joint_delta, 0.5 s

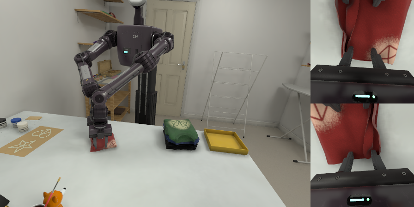R joints 59 7 -99 61 -57 -22 91, 475 8 16, 9 6 -99, 73 -68 2, 44. L joints 70 7 -120 45 -52 12 4, 539 94 15, -4 -8 -100, -73 68 -2, 43. Torso joints 826. Base. Camera 1079 661 548, -85 -40 -34, -45 89 7

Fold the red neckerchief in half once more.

R501503502487504515485511 L493470492451493523491512 B500500500
